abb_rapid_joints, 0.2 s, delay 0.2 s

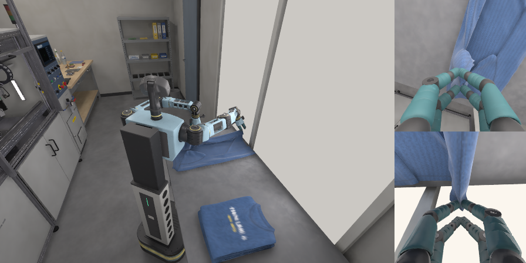R joints 87 28 -107 34 76 -62 -23, 695 -432 939, 32 -39 -87, 79 61 1, 0, tips 18 -6 131, 19 9 131, -19 6 132, -19 -4 132. L joints 93 -3 -90 85 -92 94 -36, 399 -98 1015, 8 7 -99, -55 -83 -10, 0, tips 19 2 131, 19 -7 133, -19 -7 132, -19 7 132. Torso joints 727. Base. Camera -704 -574 1810, 77 32 -56, 38 -92 1
T_ROB_R: MoveAbsJ [86.8,28.5,-107.3,34.5,76.1,-61.9,-22.8], vmax, fine, tool0;
T_ROB_R: g_MoveTo 0.0;
T_ROB_R: Set_thumb [17.9,-6.3,131.3];
T_ROB_R: Set_index [18.6,8.9,131.3];
T_ROB_R: Set_middle [-18.6,5.5,131.9];
T_ROB_R: Set_ring [-18.6,-3.6,132.3];
T_ROB_L: MoveAbsJ [93.2,-3.4,-89.5,85.0,-91.6,94.4,-35.5], vmax, fine, tool0;
T_ROB_L: g_MoveTo 0.0;
T_ROB_L: Set_thumb [18.6,2.0,131.4];
T_ROB_L: Set_index [18.6,-6.8,132.6];
T_ROB_L: Set_middle [-18.6,-7.3,132.4];
T_ROB_L: Set_ring [-18.6,7.5,132.5];
Set_torso [727.4];
Set_base [0.0,0.0,0.0];

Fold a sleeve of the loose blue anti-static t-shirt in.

T_ROB_R: MoveAbsJ [87.5,36.9,-108.0,46.8,73.8,-60.4,-17.6], vmax, fine, tool0;
T_ROB_R: Set_thumb [18.2,22.3,111.6];
T_ROB_R: Set_index [18.6,-31.6,99.6];
T_ROB_R: Set_middle [-18.6,-34.2,98.0];
T_ROB_R: Set_ring [-18.6,37.7,95.7];
T_ROB_L: MoveAbsJ [91.1,-5.8,-91.8,89.3,-95.3,90.3,-28.2], vmax, fine, tool0;
T_ROB_L: Set_thumb [18.0,-26.6,110.7];
T_ROB_L: Set_index [18.6,34.7,97.1];
T_ROB_L: Set_middle [-18.6,35.1,96.7];
T_ROB_L: Set_ring [-18.6,-35.0,96.8];
Set_base [-0.1,-0.1,0.0];
